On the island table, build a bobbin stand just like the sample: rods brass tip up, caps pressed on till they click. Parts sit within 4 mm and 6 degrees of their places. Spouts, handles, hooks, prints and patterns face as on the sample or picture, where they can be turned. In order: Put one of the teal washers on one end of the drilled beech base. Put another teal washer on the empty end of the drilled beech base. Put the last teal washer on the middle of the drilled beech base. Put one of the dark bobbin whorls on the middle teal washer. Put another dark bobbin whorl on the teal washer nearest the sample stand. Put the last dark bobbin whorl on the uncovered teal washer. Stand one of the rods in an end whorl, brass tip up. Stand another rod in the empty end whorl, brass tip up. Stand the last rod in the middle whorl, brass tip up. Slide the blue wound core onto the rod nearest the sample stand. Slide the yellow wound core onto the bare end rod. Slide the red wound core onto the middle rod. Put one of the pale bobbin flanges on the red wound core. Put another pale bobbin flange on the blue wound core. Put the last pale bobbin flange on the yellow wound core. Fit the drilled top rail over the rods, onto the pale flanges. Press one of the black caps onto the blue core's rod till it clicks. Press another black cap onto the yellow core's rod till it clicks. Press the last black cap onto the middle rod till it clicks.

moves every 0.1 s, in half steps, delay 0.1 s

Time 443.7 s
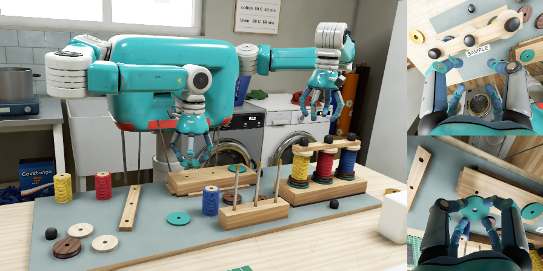C516 R495578455500600500600500498040t500474622i528500622m500528622r472500622e428521428 L585546474500600500436500423061t500537623i537500623m500463623r463500623e616511537

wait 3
R496504506
R494514510
R492524516
R490532520
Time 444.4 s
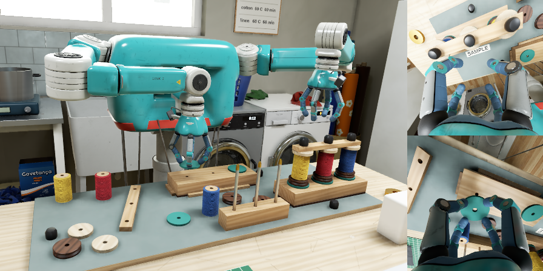C516 R495579455500600500600500498040t500474622i528500622m500528622r472500622e428523428 L585546474500600500436500423061t500537623i537500623m500463623r463500623e616511537

R492532514
R494528508
R498518504
R500510502
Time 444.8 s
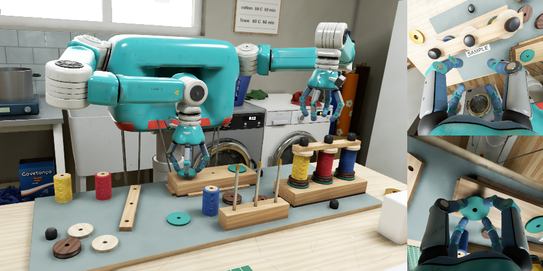C516 R493587458500600500600500498040t500474622i528500622m500528622r472500622e427527428 L585546474500600500436500423061t500537623i537500623m500463623r463500623e616511537

hold
R498500502
hold
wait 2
R500496502
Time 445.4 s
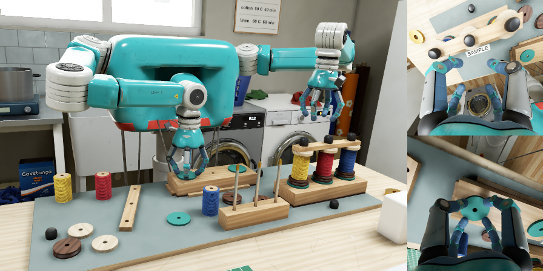C516 R493589458500600500600500498040t500474622i528500622m500528622r472500622e427528429 L585546474500600500436500423061t500537623i537500623m500463623r463500623e616511537

R500496504
hold
R500498502i488500496m500489496r512500496
Rt500503498i493500497m500493498r507500498
R500496502t500494500i502500500m500503500r498500500
R500494502t500489501i509500501m500510501r491500501
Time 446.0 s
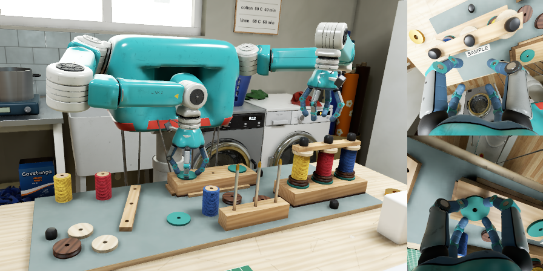C516 R493588459500600500600500498040t500474622i528500622m500528622r472500622e427528429 L585546474500600500436500423061t500537623i537500623m500463623r463500623e616511537

R500492502t500492501i506500501m500506501r494500501
R498486500t500491501i510500501m500510501r490500501
R498476492i506500500r494500500
R497466470m500504500
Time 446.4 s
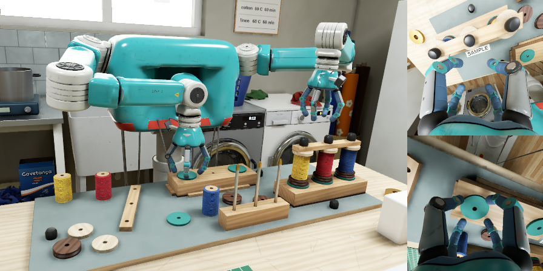C516 R493587459500600500600500498056t500465623i534500623m500534623r466500623e427527428 L585546474500600500436500423061t500537623i537500623m500463623r463500623e616511537

R493462446t500499500i502500500r498500500
R492462424
R492466408
R491480400e470476495
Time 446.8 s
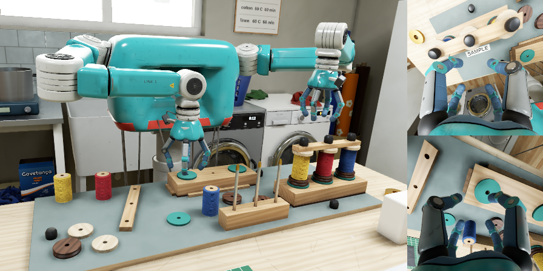C516 R492580447500600500600500498064t500461623i539500623m500538623r461500623e423522427 L585546474500600500436500423061t500537623i537500623m500463623r463500623e616511537

R491496400
R492516410
R494532422
R495546446
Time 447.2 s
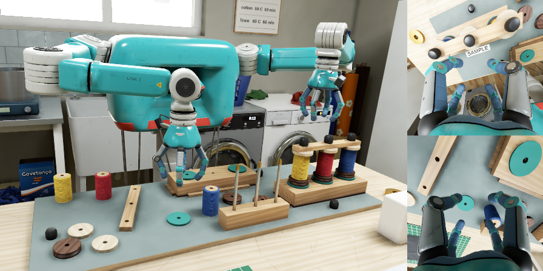C516 R490579425500600500600500498063t500461623i539500623m500538623r461500623e418520426 L585546474500600500436500423061t500537623i537500623m500463623r463500623e616511537

R497552470
R498542488
R500526498
R500510502
